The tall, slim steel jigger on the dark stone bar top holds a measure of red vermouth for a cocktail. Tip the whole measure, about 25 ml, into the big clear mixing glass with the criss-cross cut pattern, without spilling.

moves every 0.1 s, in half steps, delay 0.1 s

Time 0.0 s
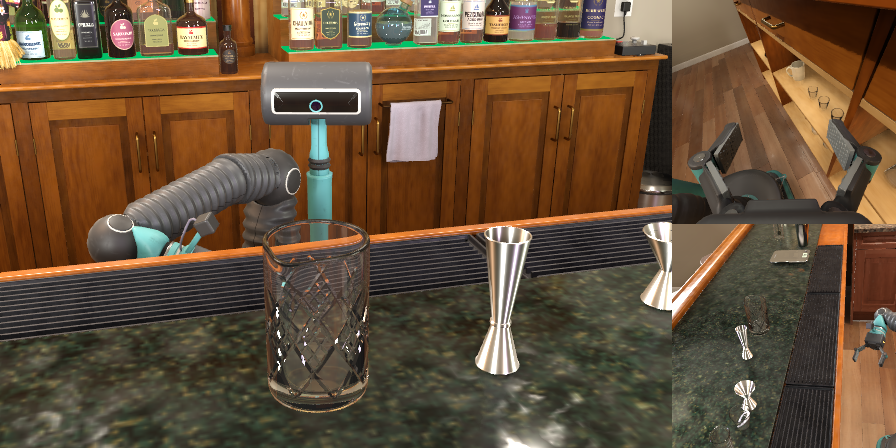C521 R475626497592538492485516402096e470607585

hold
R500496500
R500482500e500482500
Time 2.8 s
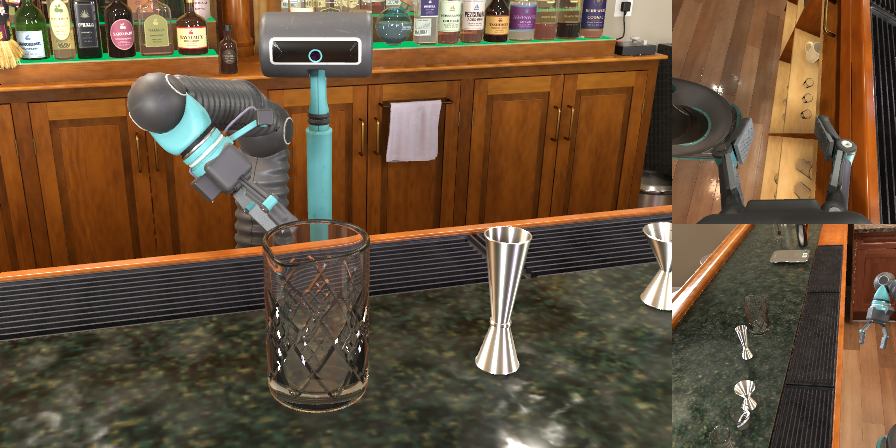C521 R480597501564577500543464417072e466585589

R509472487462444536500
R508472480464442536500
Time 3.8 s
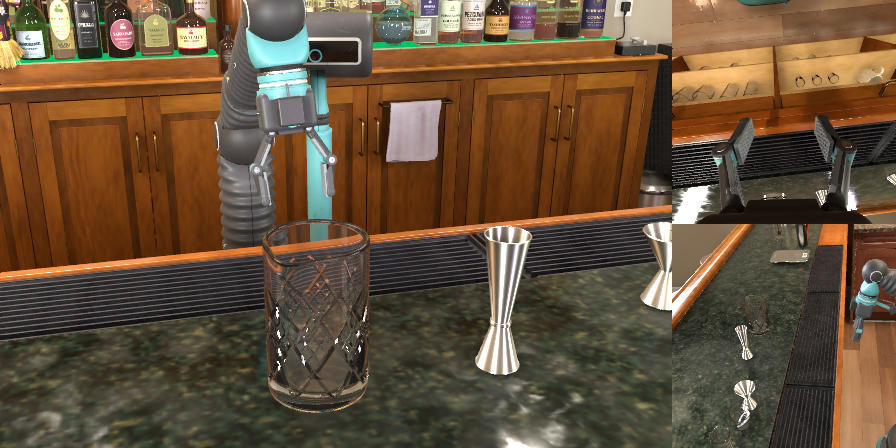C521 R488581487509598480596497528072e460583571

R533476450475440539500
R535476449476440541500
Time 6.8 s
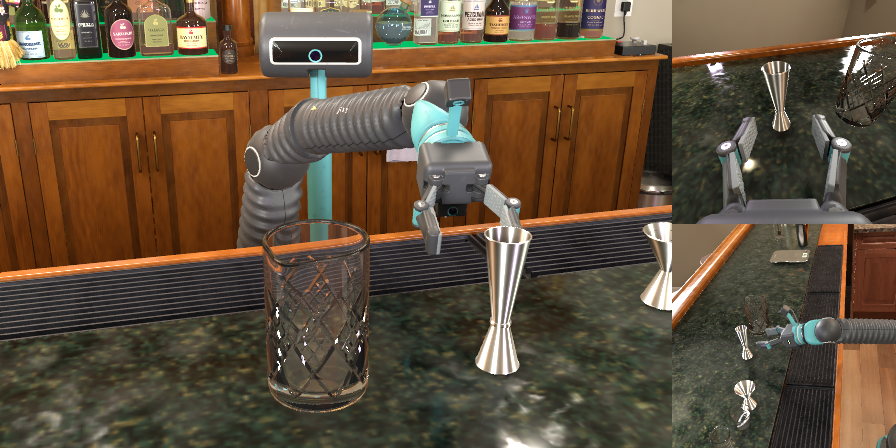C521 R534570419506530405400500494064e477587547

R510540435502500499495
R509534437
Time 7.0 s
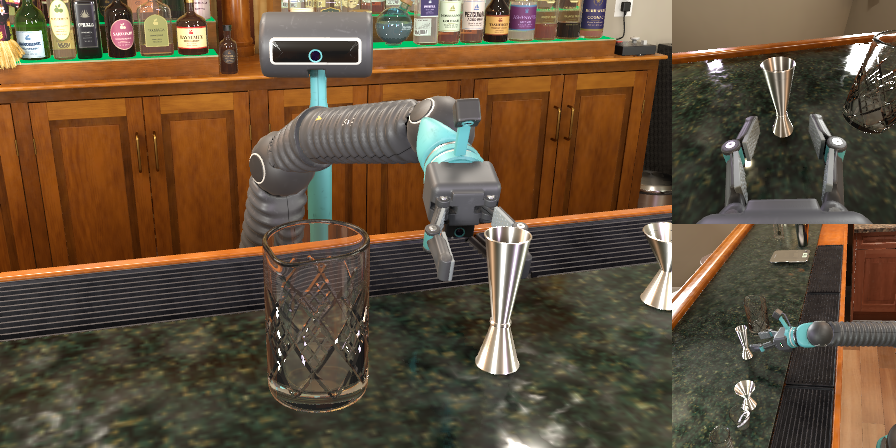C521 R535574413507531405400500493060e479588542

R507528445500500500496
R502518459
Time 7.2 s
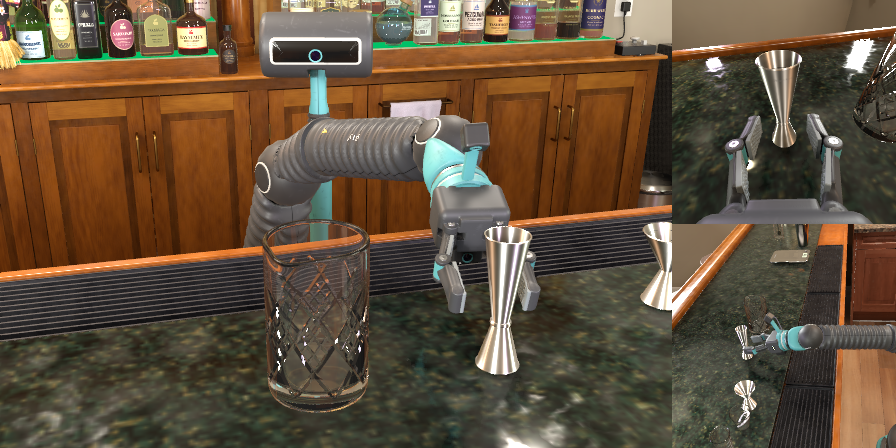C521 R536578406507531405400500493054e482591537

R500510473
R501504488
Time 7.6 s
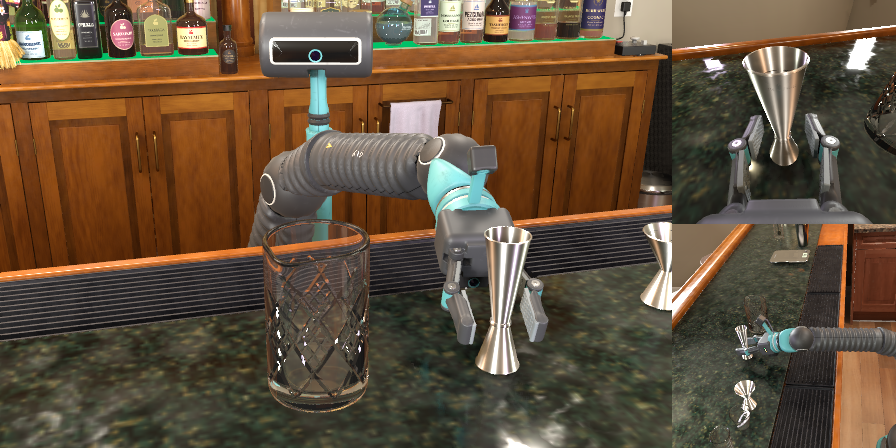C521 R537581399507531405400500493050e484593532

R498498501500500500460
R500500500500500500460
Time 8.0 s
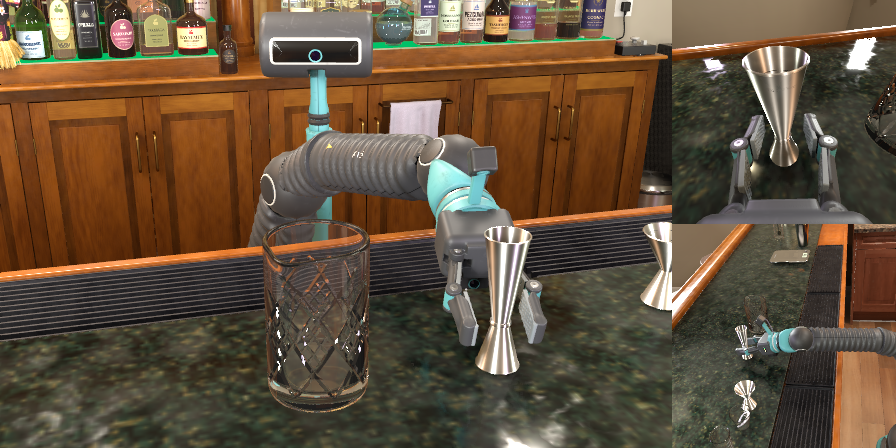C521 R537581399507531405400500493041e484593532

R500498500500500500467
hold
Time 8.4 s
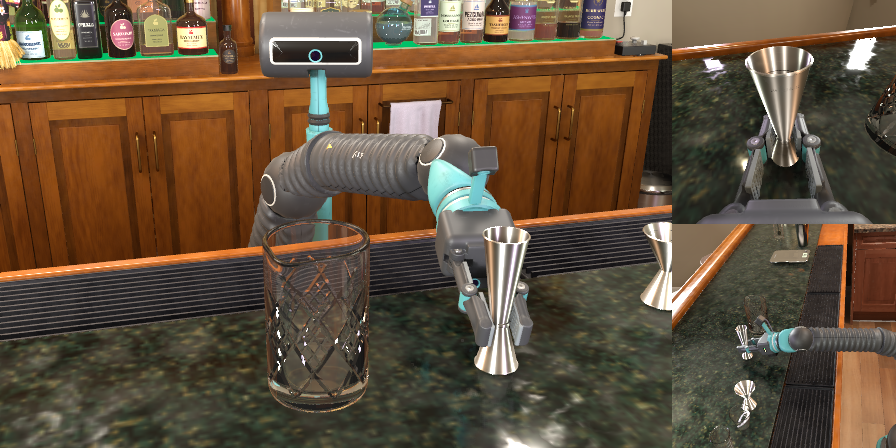C521 R537581399507531405400500493020e484593532

R498492501
R498480501
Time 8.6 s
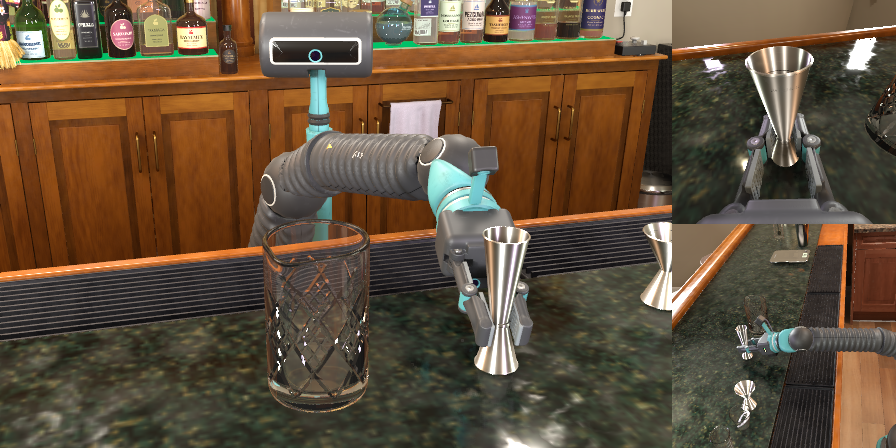C521 R537581399507531405400500493020e484593532

R496462502
R492446502
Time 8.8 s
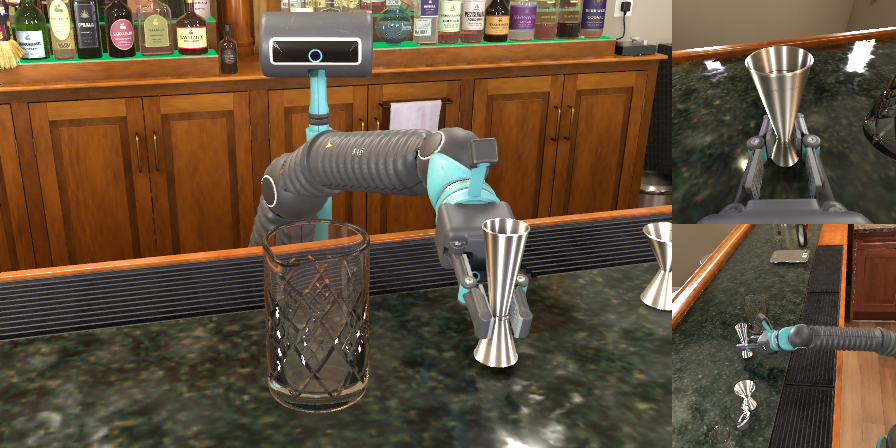C521 R537578399507531405400500493020e484593531

R479430502500502500500
R469424500500504500500
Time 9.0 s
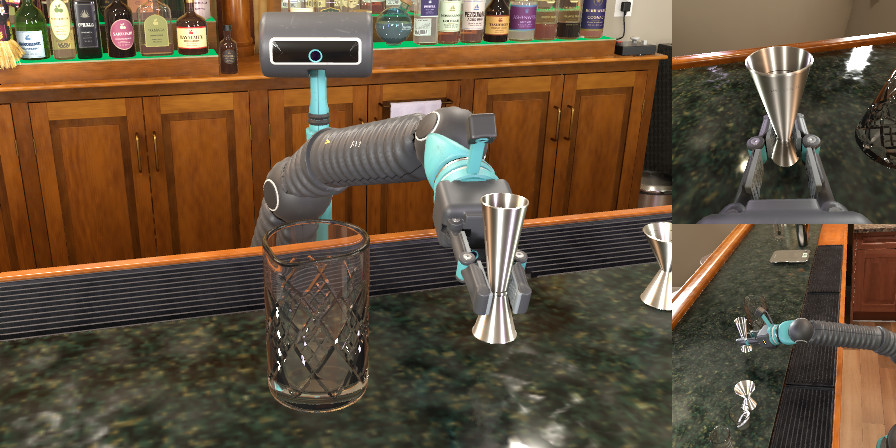C521 R535572399507532405400500493020e485594529

R462432501
R466448499498502501500
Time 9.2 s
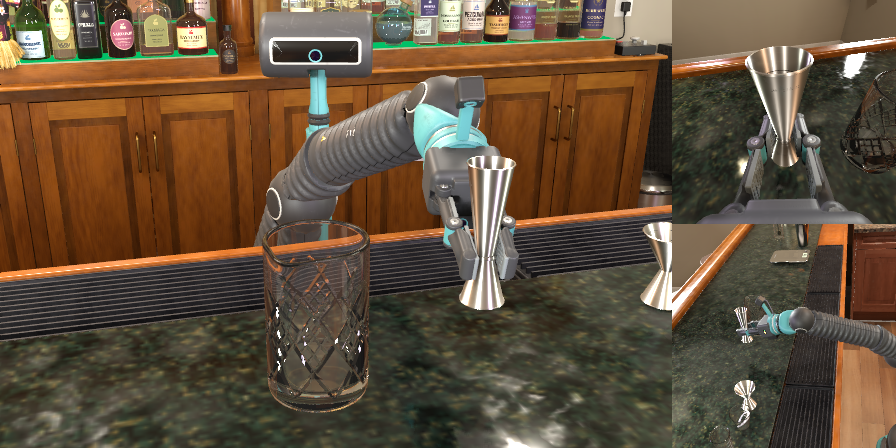C521 R532564399506532405400500494020e487596525

R474464497498502501500
R483480497
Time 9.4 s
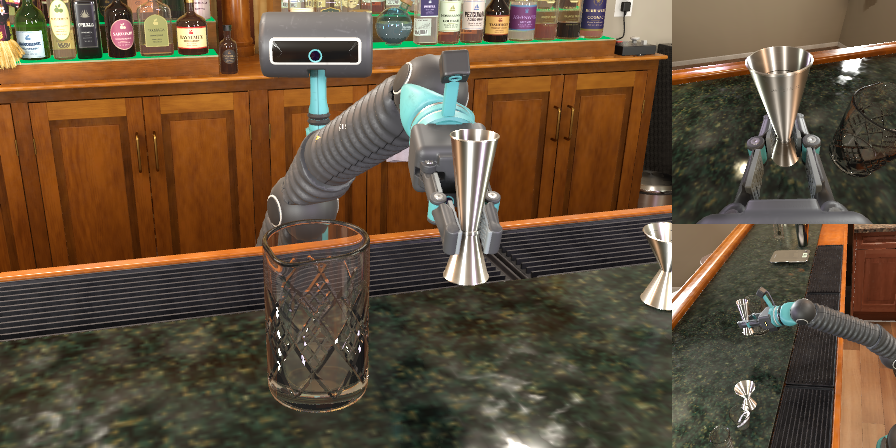C521 R528559399505531405400500495020e487598522

R492492497
hold
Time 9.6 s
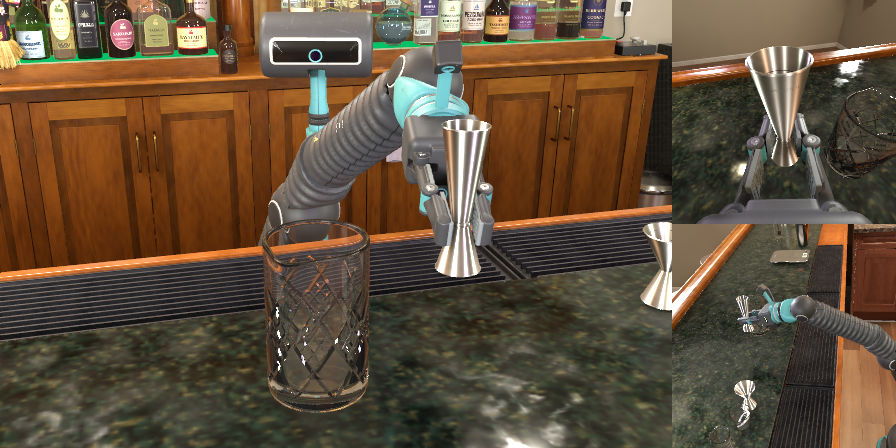C521 R527557399505531405400500495020e488600520

hold
hold
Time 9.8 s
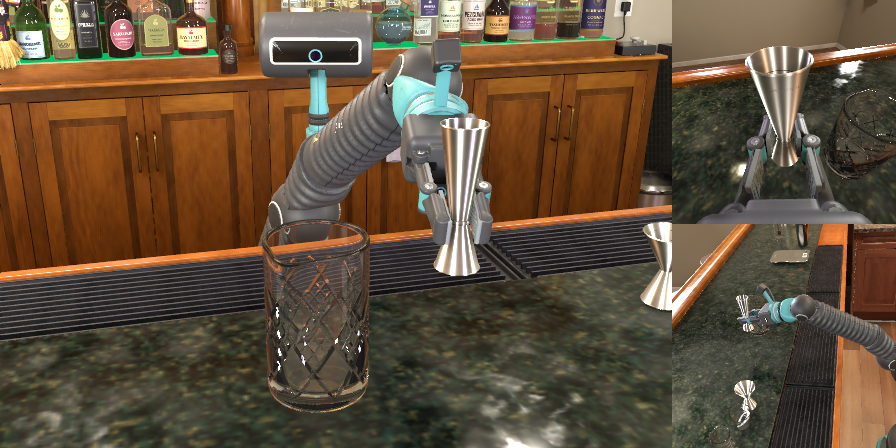C521 R527557399504531405400500495020e488600519

R496500500501500493500
R489500496504500485500
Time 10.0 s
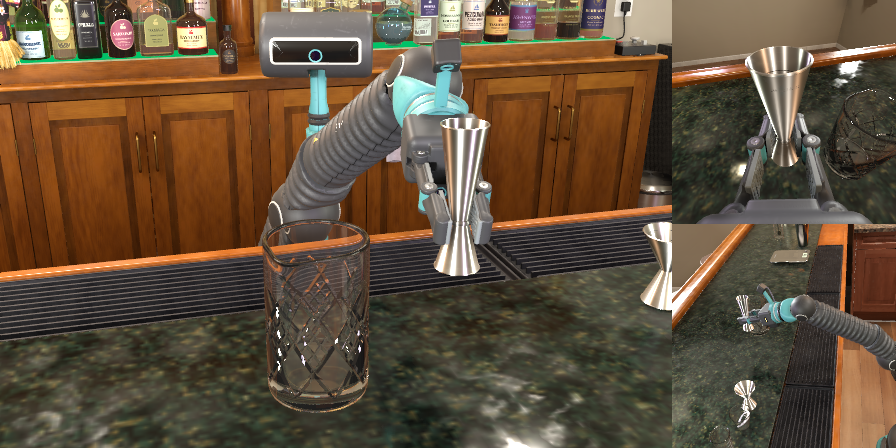C521 R527557399505531405400500495020e488600520

R481500494506500477500
R478504491509500469500
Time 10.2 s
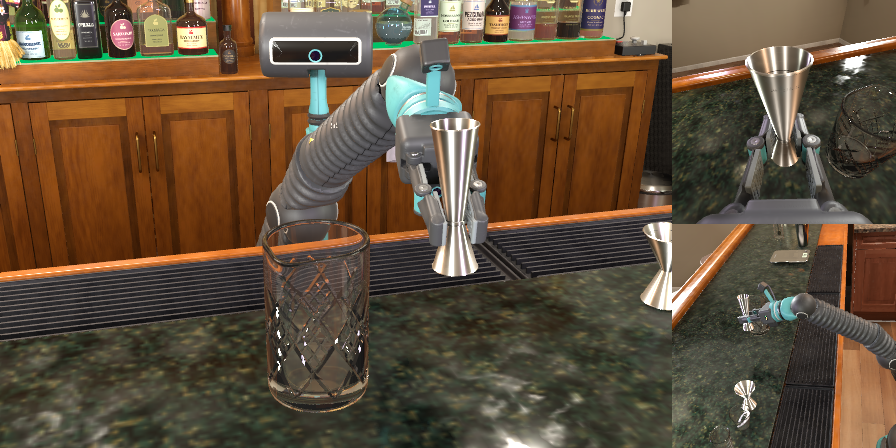C521 R525557398507533406400507495020e487600519

R479506493509500464500
R480508492509500464500
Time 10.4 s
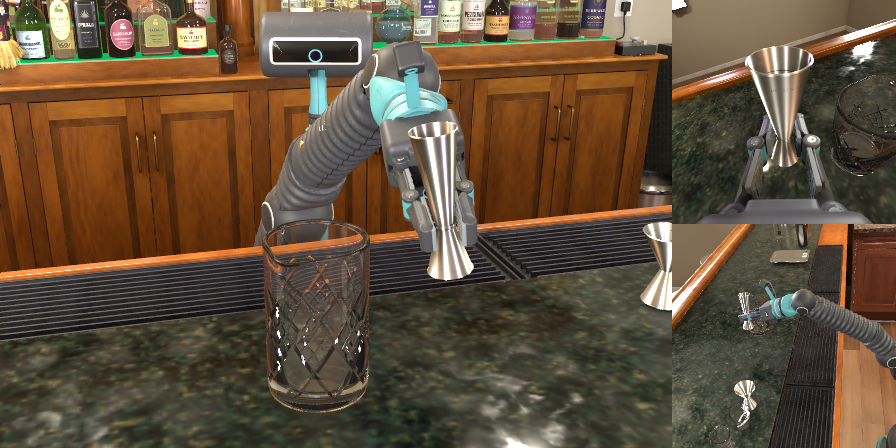C521 R523558397511535407402520496020e485600518

R483506493509500464500
R483506493511500463500
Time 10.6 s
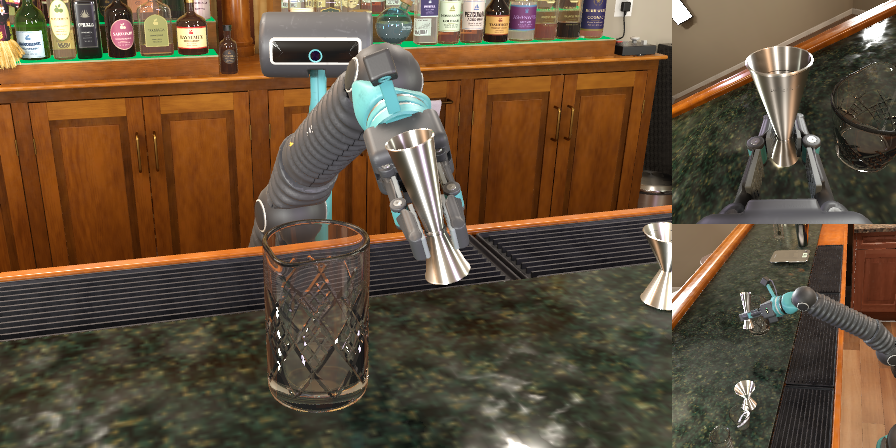C521 R521559396516536408406533497020e483599518

R489504496509500464500
R493502499507500465500
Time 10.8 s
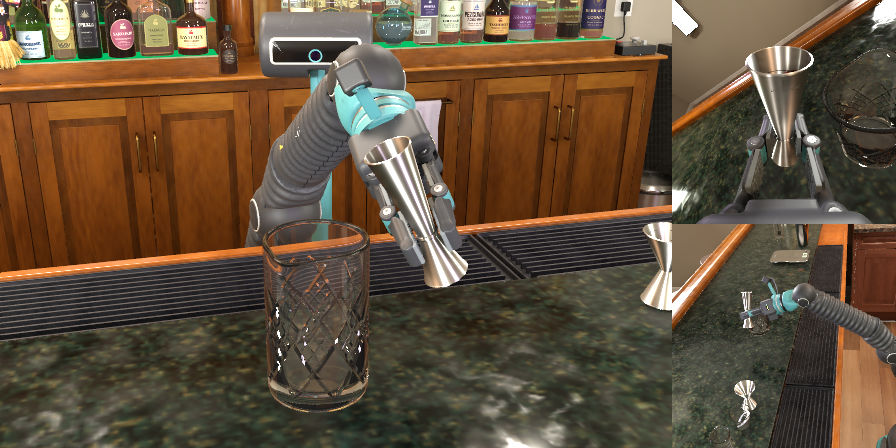C521 R519559396521537410411546499020e481599518

R496500500507500470500
R498498501507500474500
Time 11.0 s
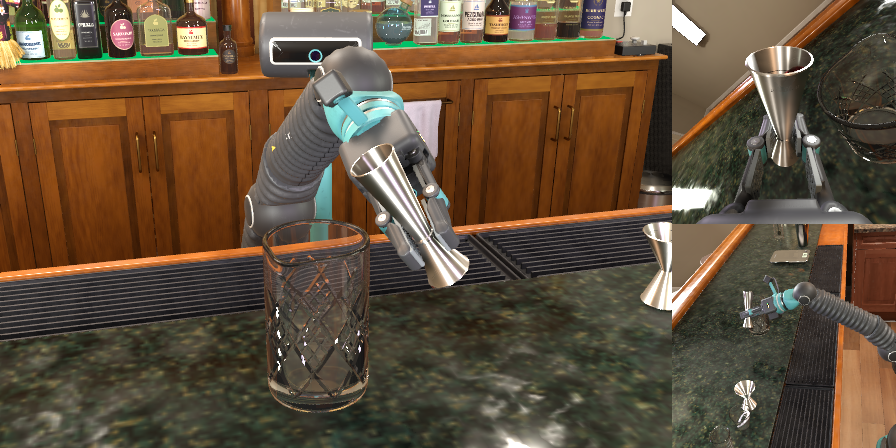C521 R519560396525537410418557500020e479598519

R503498501506500477500
R505494502506500477500
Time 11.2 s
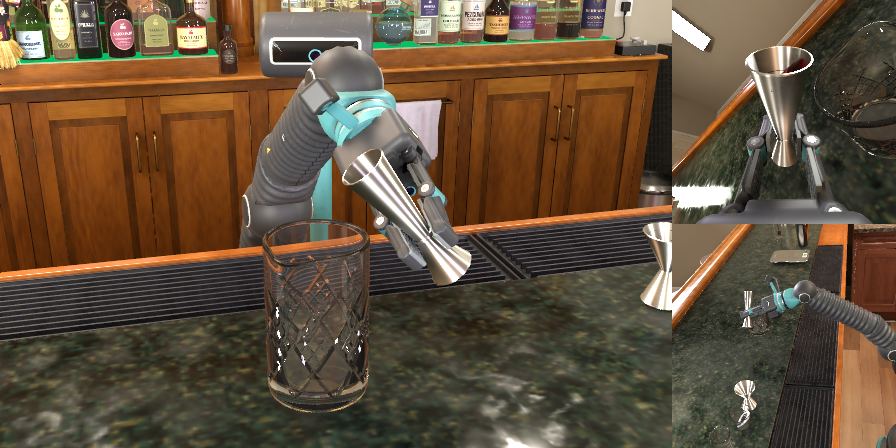C521 R519559396529537412423564502020e478598519

R505492502506500477500
R505492502506500477500
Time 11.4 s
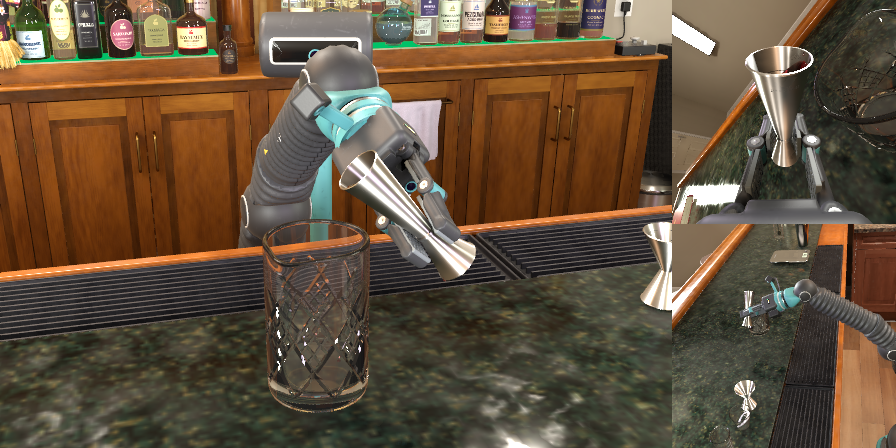C521 R519559396532536412429571504020e477598519

R505490502505500478500
R505490502505500478500
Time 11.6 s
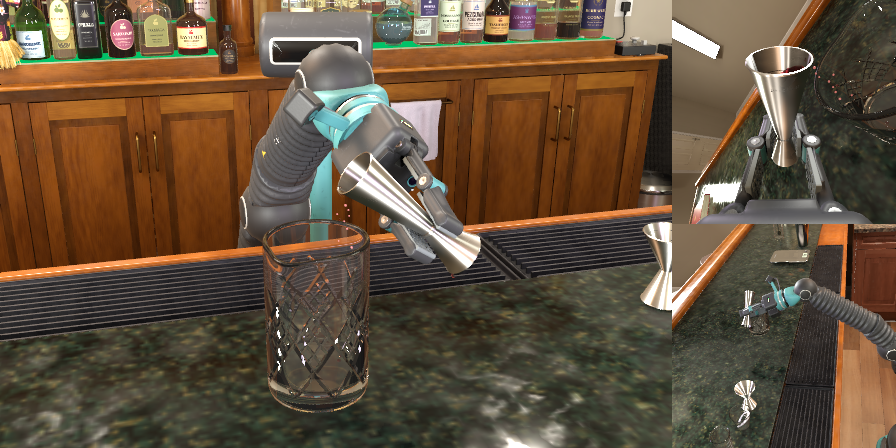C521 R520558396535535413436576505020e477598518

R504490500506500477500
R503488501506500477500
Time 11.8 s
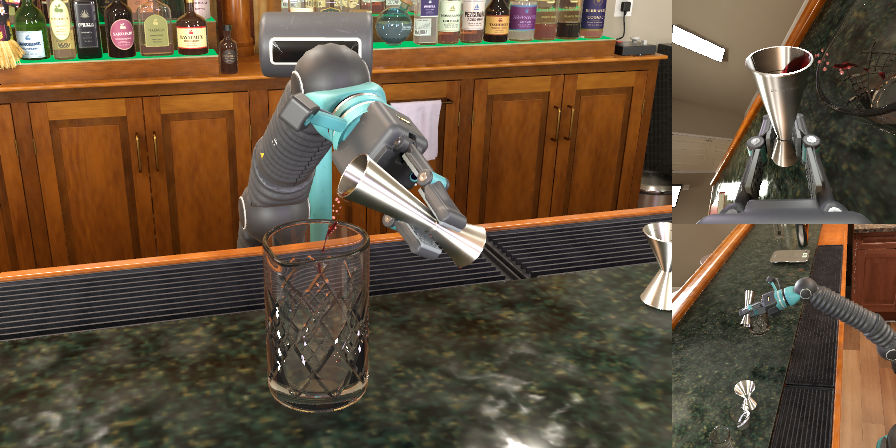C521 R521557396538534414442581507020e477598518

R503490501506500477500
R503486501505500478500
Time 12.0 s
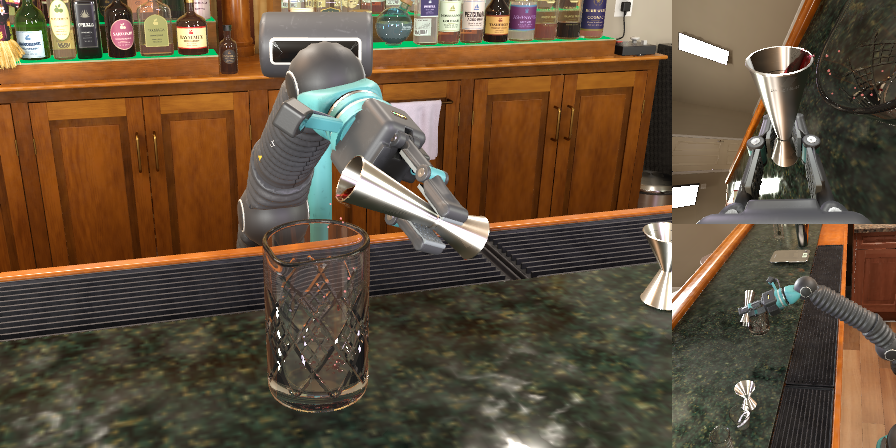C521 R521556396541533415450586509020e476599516

R503486501505500478500
R503486501506500477500
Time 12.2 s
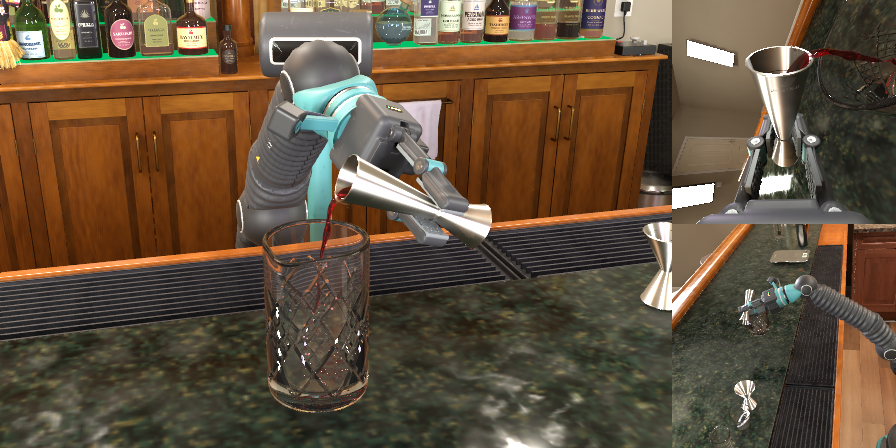C521 R521554396543531415457590511020e476599516

R501484502506500477500
R499486498506500477500
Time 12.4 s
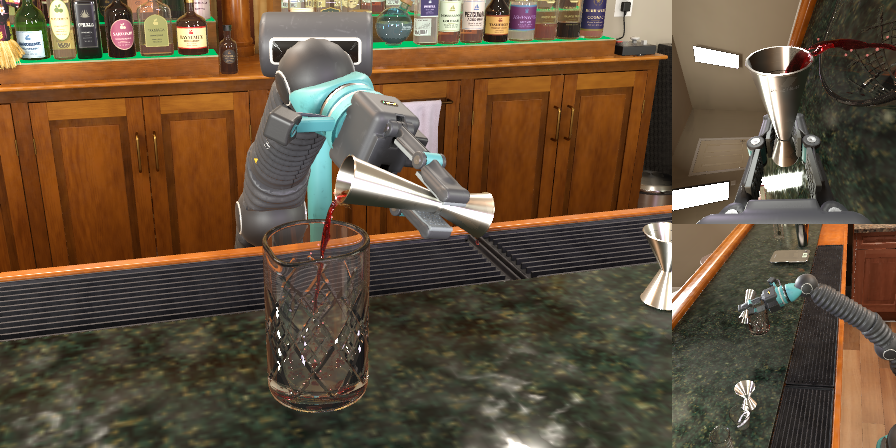C521 R522553396546529416465593513020e476599515

R497482499506500475500
R497482499505500473500
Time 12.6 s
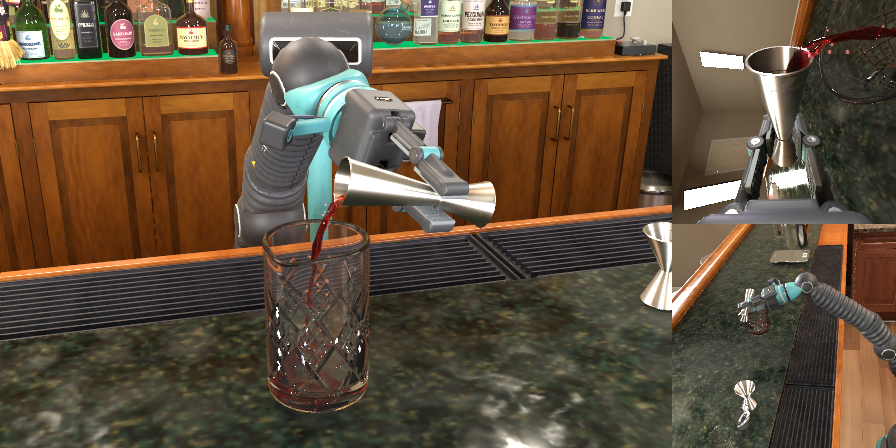C521 R521551396548527417474595516020e475600514

R497480499506500471500
R496476500508500467500
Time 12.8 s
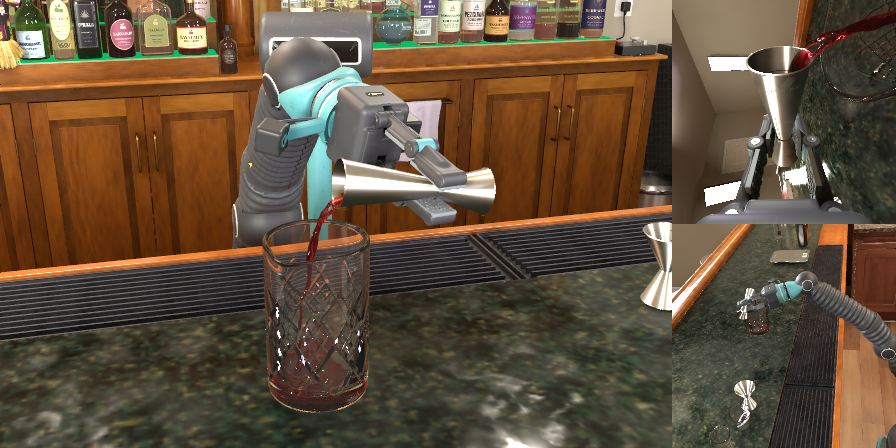C521 R521549396551524417484597518020e474600514

R493474499509500464500
R490474498509500464500
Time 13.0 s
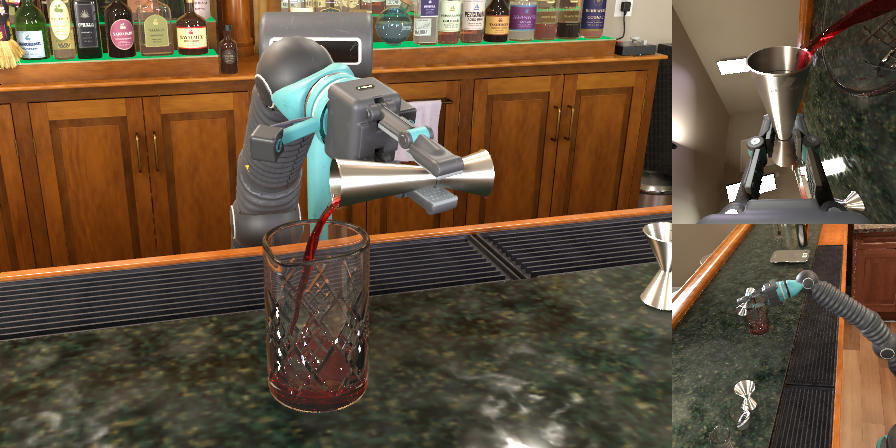C521 R521547396553520418496598521020e474600513

R488474495509500464500
R486474494508500462500
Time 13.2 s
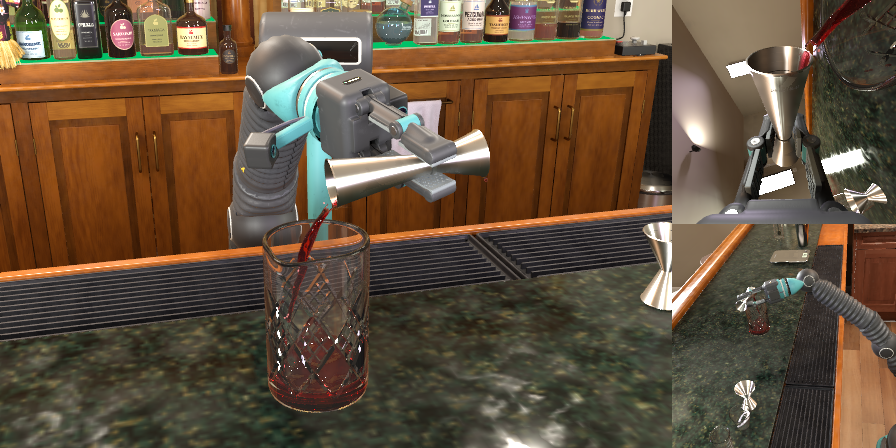C521 R520544396556516418510596525020e473601512

R484474495508500462500
R484474499507500465500
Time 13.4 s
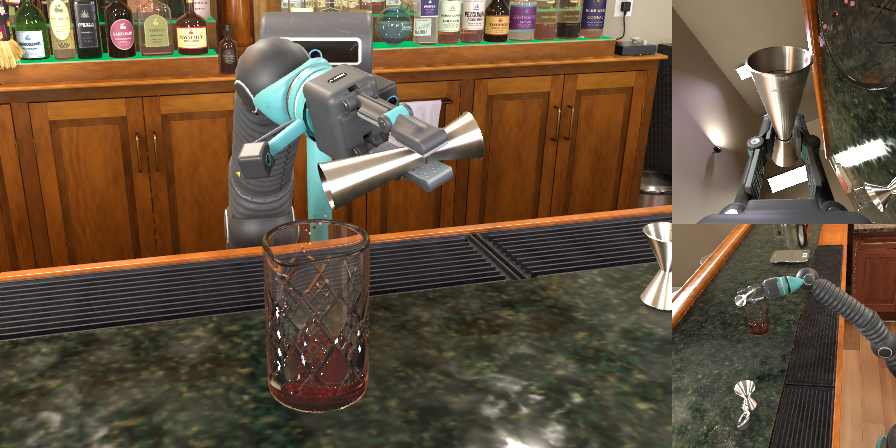C521 R518541395558510419523593528020e472601511

R487482497507500474500
R488486499505500482500
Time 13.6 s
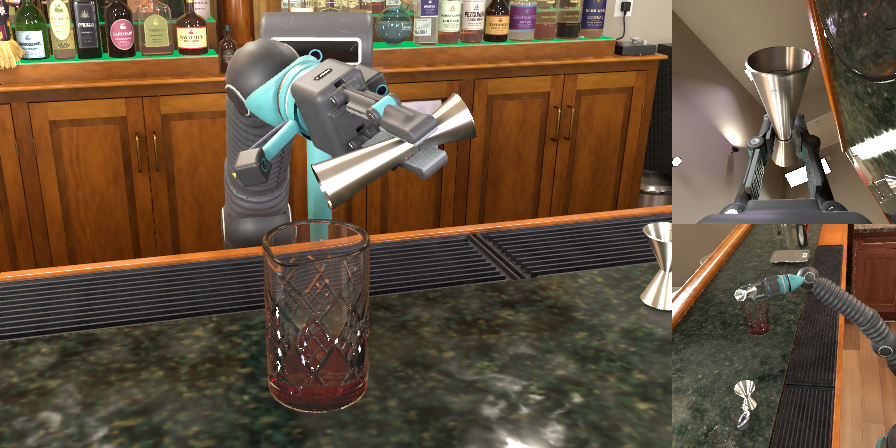C521 R516539395559506419534589531020e471601512

hold
R498496501
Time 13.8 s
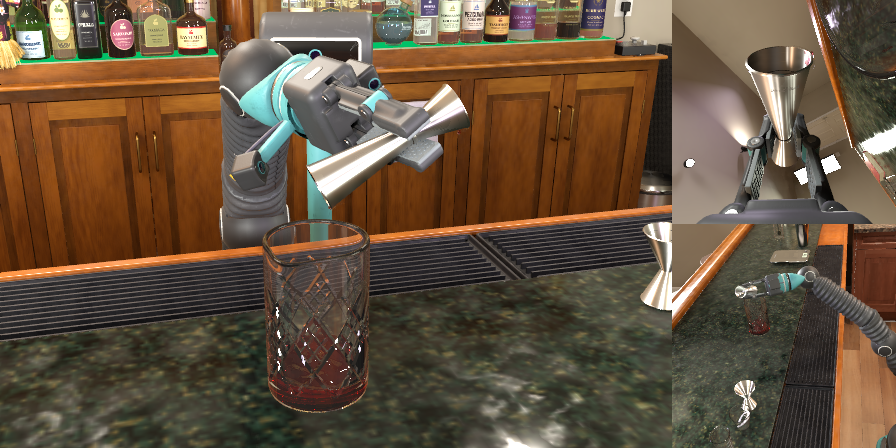C521 R515538395559504419539586533020e470601511

hold
hold
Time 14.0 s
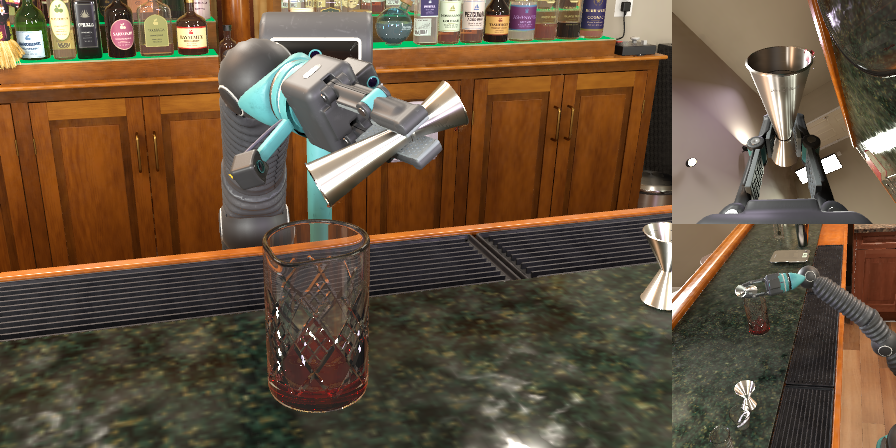C521 R515538395559504419539586532020e470601511

hold
hold
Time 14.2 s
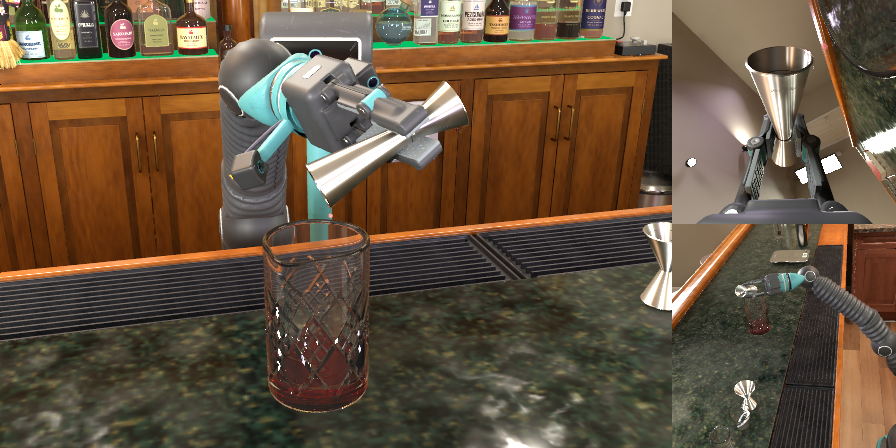C521 R515538395559504419539586532020e470601511

hold
hold
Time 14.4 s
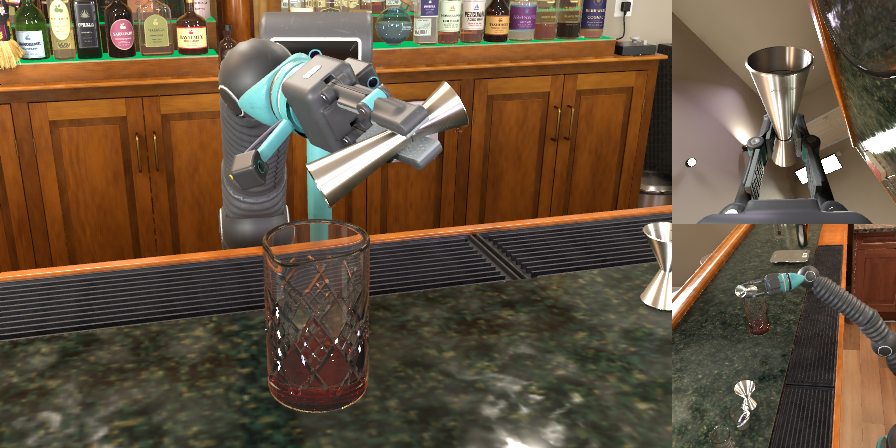C521 R515538395559504419539586532020e470601511

hold
hold
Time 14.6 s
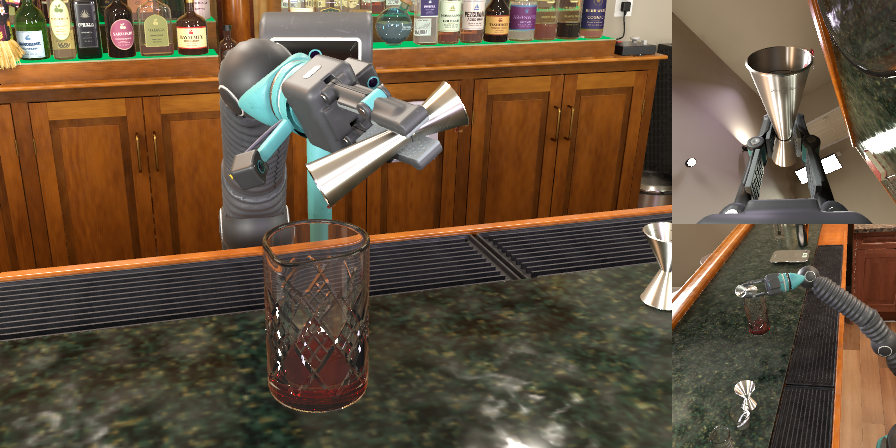C521 R515538395559504419539586532020e470601511

hold
R503502501498500505500
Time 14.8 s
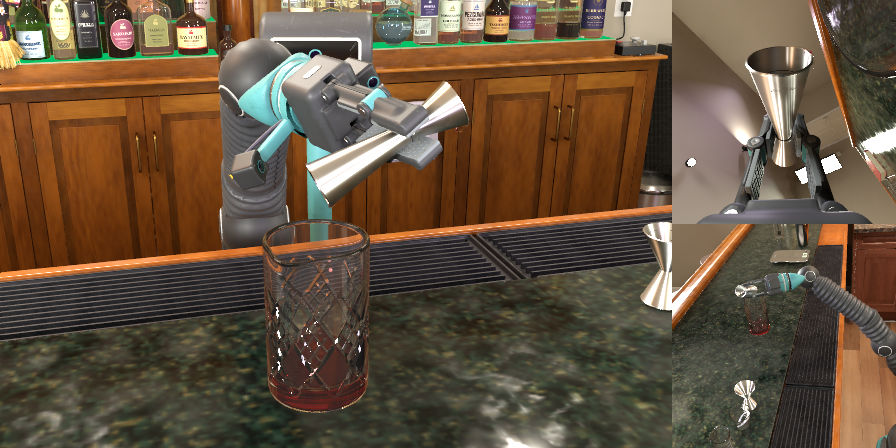C521 R515538395559504419539586532020e470601511

R507508501496500511500
R513516505494500523500
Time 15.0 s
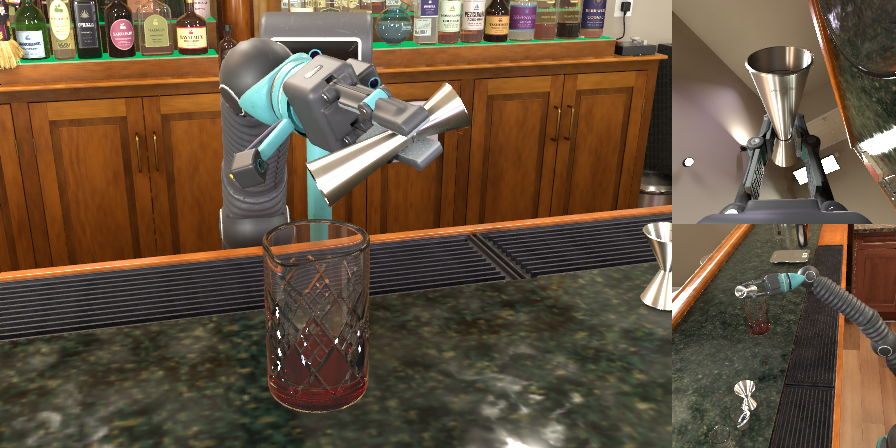C521 R516538395559505419536588531020e470601511

R517520507491500536500
R518526505489500546500
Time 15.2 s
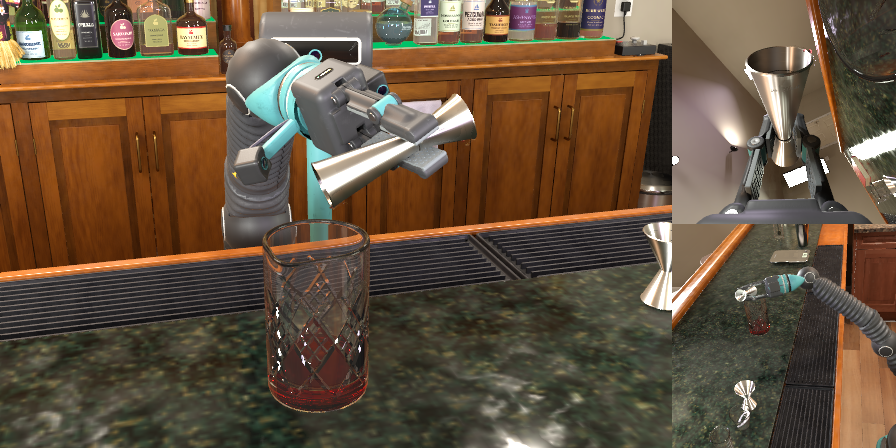C521 R518540395558508419527592529020e471601512

R519530502487500551500
R515530504486500554500
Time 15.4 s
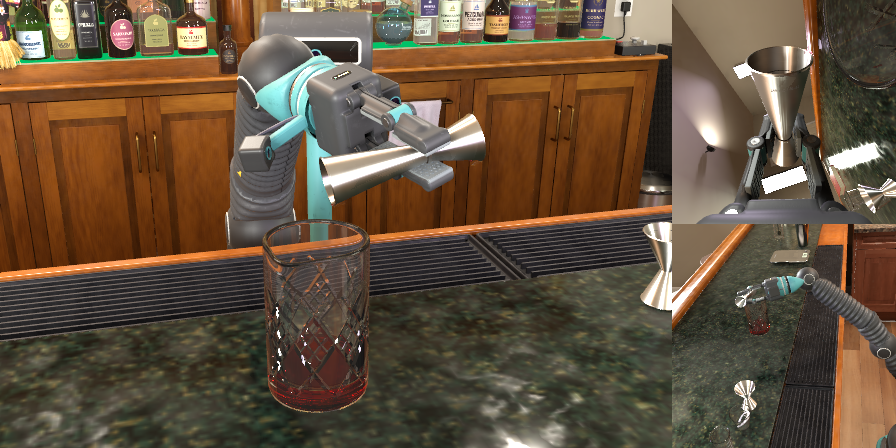C521 R519543396556515419511596525020e472602510

R511528504486500554500
R506528504486500554500
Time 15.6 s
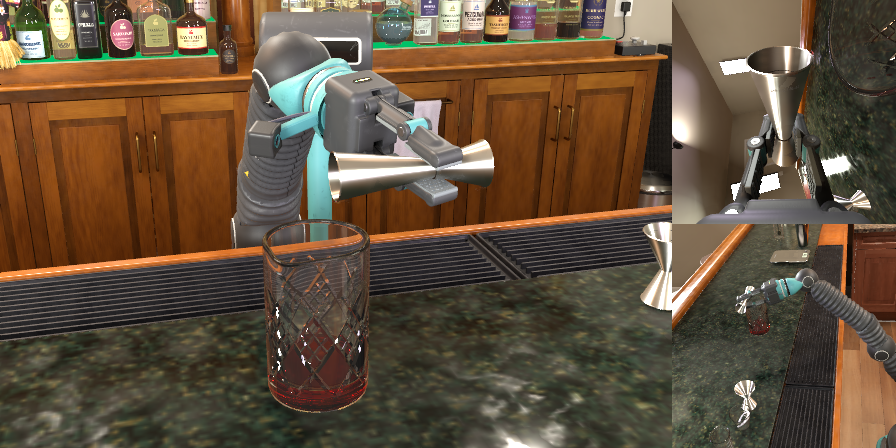C521 R521546396552521418491598519020e474604509

R503530501488500553500
R500526504486500554500
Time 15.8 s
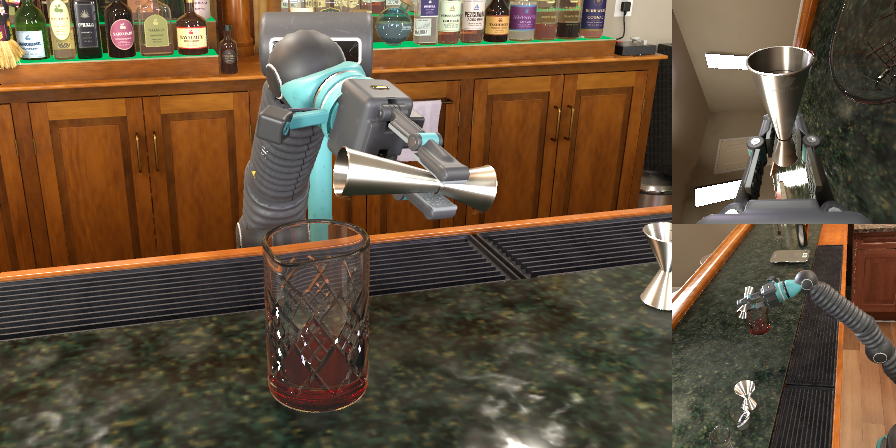C521 R522549396548527416471595514020e476605508

R500532504487500555500
R502526517486500554500
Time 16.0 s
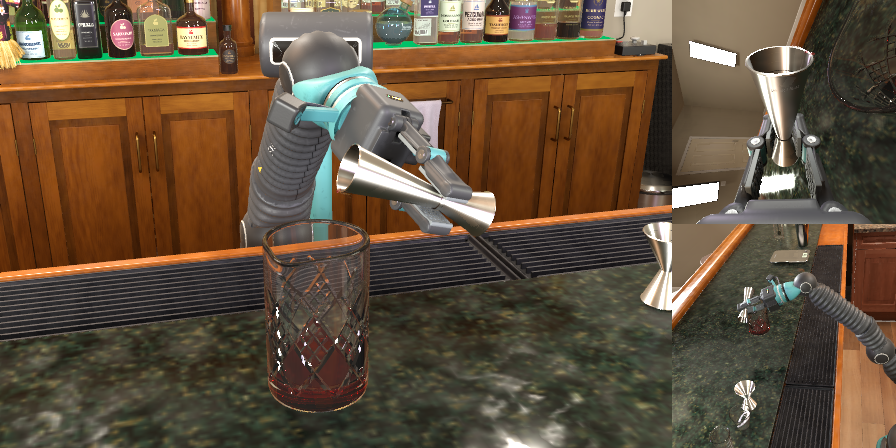C521 R522552396542531415453588509020e478604509

R506530517488500553500
R506524517486500554500
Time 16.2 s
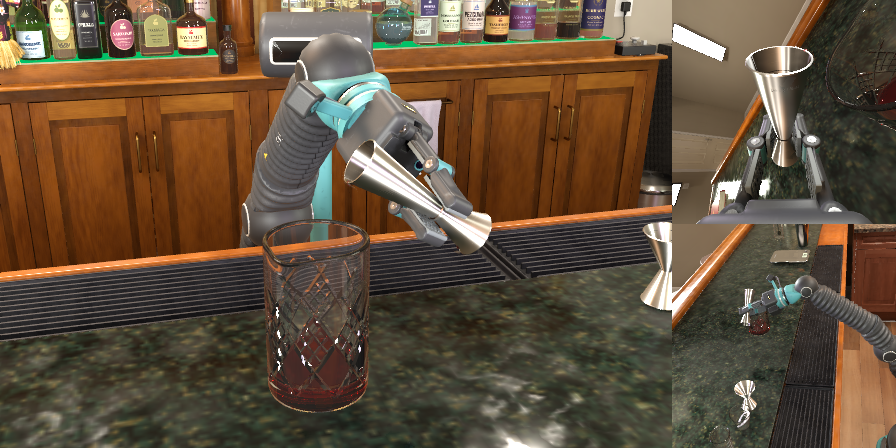C521 R522556398535535413436577505020e478600515

R507522510486500554500
R509516505486500554500
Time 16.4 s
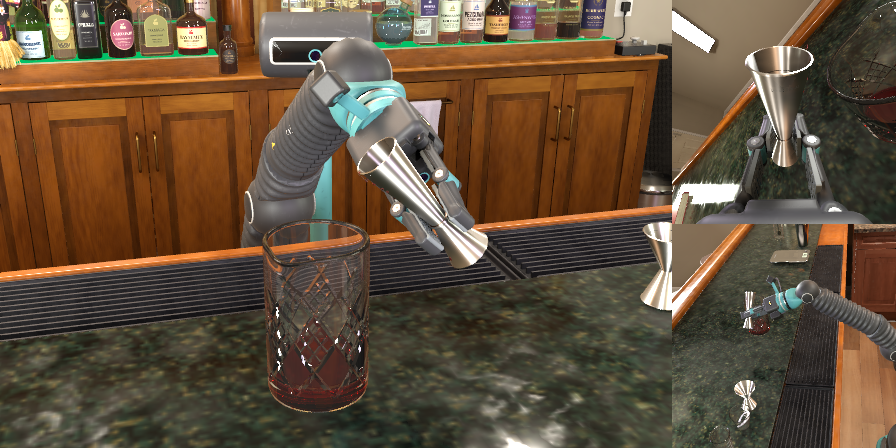C521 R523558399528537411422563501020e479597521

R513514498486500554500
R518512496486500554500
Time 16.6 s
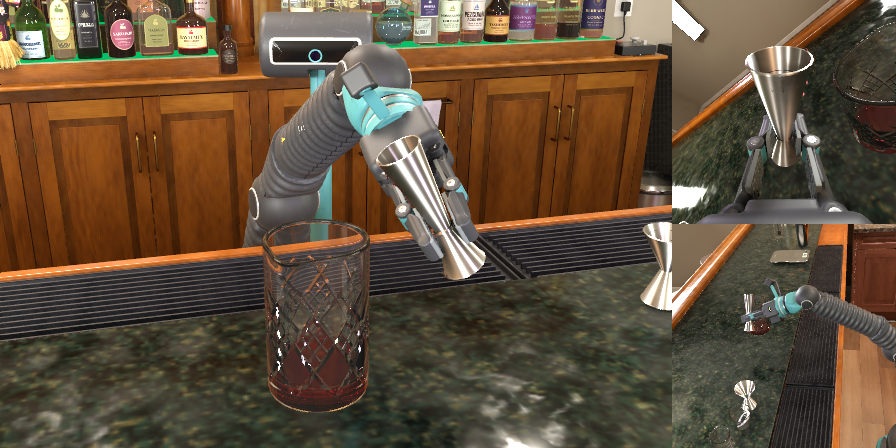C521 R524560400521537409411546498020e480596523

R525516497486500554500
R533524499487498551500
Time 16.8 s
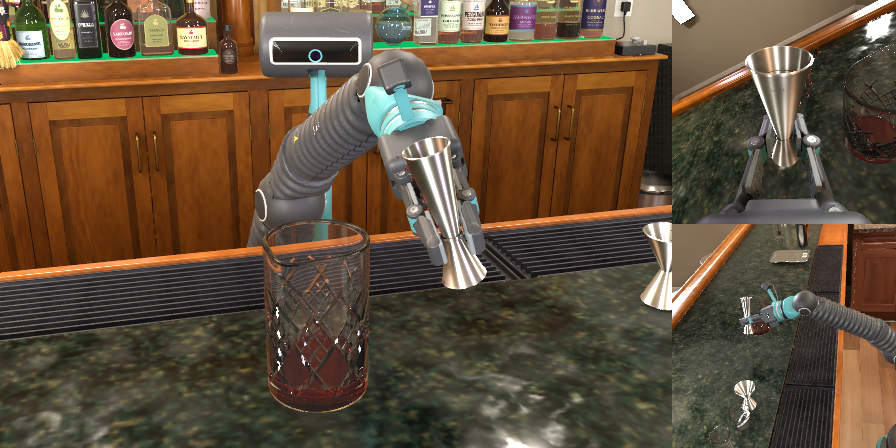C521 R526561399514536408404527496020e482596523

R540536500488498544500
R541554502493498526500
